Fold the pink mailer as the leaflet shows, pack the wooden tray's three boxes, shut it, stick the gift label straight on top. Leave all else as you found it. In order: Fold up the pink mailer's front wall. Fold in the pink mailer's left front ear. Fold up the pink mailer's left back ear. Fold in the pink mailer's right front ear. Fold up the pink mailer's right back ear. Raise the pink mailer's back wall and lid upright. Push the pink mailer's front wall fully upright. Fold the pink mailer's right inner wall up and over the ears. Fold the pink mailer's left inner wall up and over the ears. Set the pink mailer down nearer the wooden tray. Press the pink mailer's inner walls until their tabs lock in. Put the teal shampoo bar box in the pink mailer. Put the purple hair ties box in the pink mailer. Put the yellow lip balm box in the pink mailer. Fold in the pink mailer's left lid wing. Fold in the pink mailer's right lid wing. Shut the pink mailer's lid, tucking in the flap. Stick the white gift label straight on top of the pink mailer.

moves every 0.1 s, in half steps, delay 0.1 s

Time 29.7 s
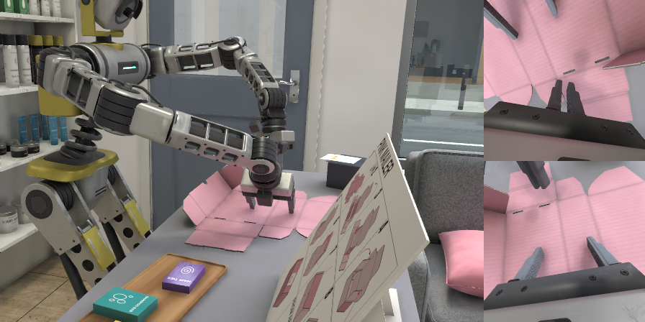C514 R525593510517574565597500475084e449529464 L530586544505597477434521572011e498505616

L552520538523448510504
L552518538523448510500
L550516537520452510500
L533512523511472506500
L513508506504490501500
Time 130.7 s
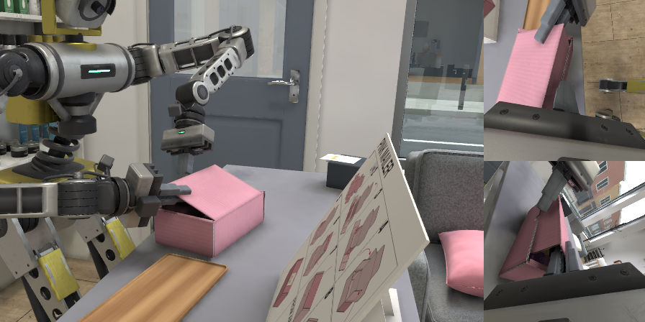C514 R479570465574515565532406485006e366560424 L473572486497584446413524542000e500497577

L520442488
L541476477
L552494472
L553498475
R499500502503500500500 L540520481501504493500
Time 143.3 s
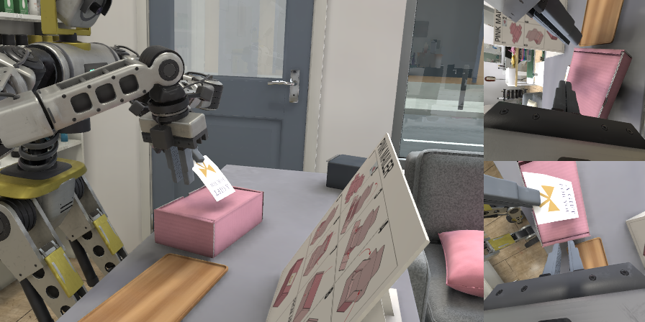C514 R479560453514596523588499452015e410531412 L484557475562557446448581527000e480531570

R503502505 L490566503e499508502
R529514531 L489566504e499508502
R555528559500498500500 L488548506e500500500
R567536573 L489538507e501492498
R562538569500498500500 L492528504e501494498
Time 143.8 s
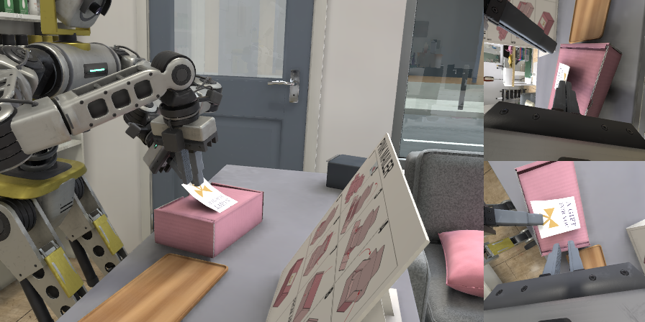C514 R485563460514596523588499453015e417535416 L482569475562557446448581527000e479533570

R546540549 L494516501
R526544528 L497506500
R510544510
R500542503
R500526500
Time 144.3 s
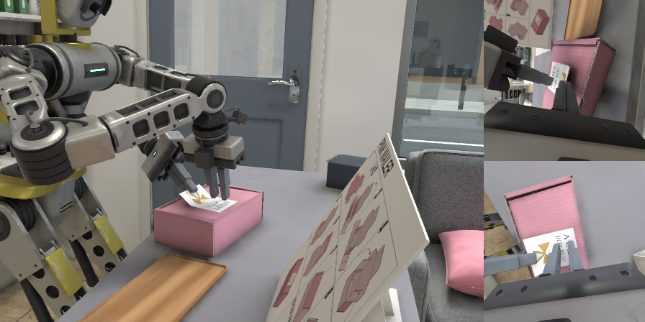C514 R495574471513596523589499454015e428541424 L481573476562557446448581527000e479532570

hold
hold
L498498499500500500510
L496494502500500500509
L486492512
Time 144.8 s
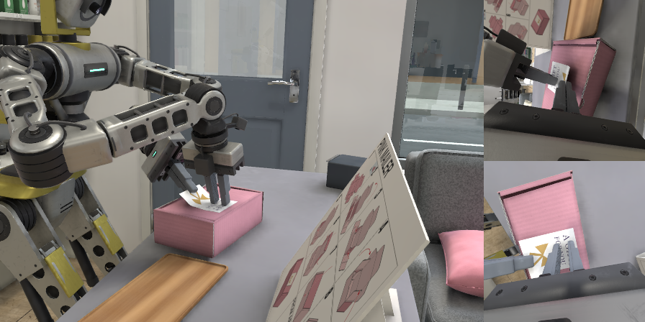C514 R495576471514596523589499454015e428542423 L481573476562557446448581527005e479532570

R500508500 L475488529499500502514
R500488500 L482480552
R493468502 L506476571502500501532
R461470520 L519472586
R433490534 L522468586
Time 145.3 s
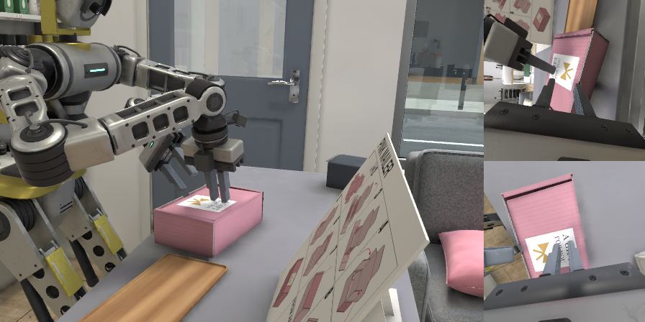C514 R495573472513596523589499454015e428541423 L478569486561557445448581527040e482531578

R443512527 L514480554
R473524512 L506494518
R492530504
R499528502
R500518500
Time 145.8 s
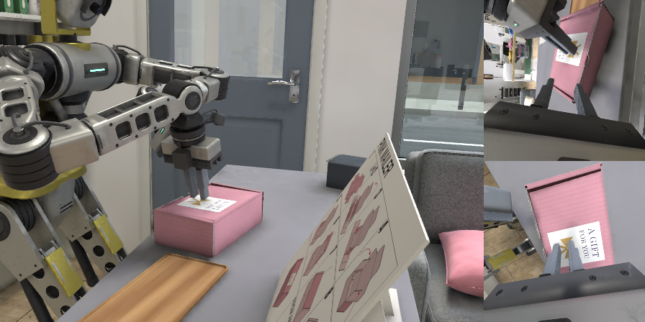C514 R484576477514596523588499453015e423542421 L481565498561558446448581527040e484527590

hold
hold
hold
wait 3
L504502498
hold
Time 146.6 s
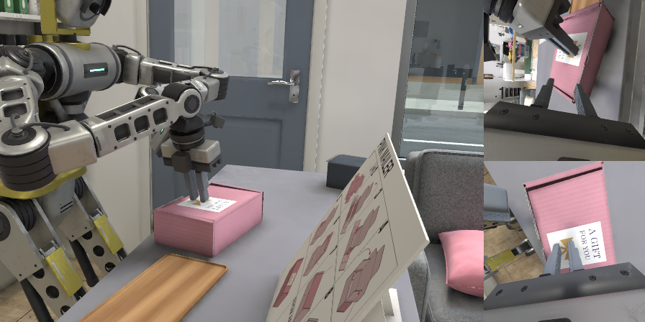C514 R484577477514596523588498453015e422543421 L481565498561558446448581527040e484527590

hold
hold
R500484500
R497458495500500503508
R485446470500500500500
R468454444500500500509
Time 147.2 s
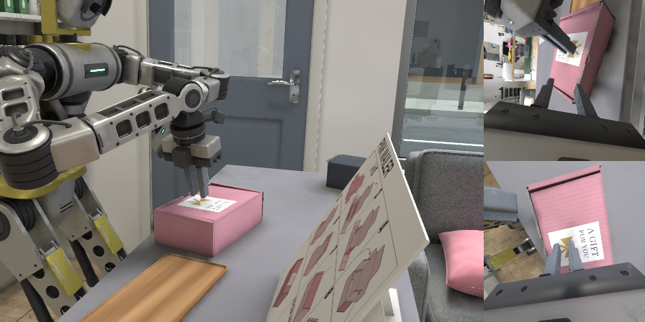C514 R484573477513596523589499453023e423541420 L482565498561558446447581527040e484527590

R460462431
R460464428500498500508
R460462428
R462464435
R477478459
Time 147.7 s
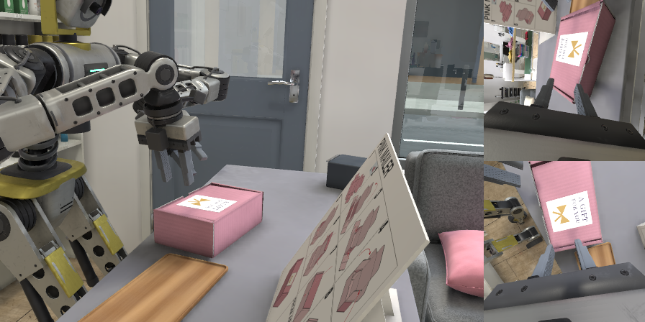C514 R474561459514596523589498454040e407531412 L482565498561558446448581527040e484527590

L500500500
hold
hold
hold
hold
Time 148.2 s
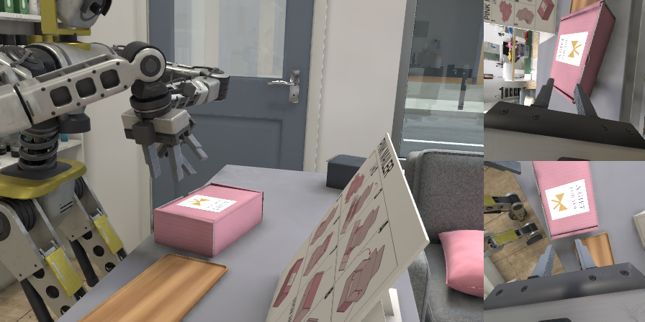C514 R471559454513596523589499454040e403528410 L482565498561558446448581527040e484527590

hold
R501502498
hold
hold
hold
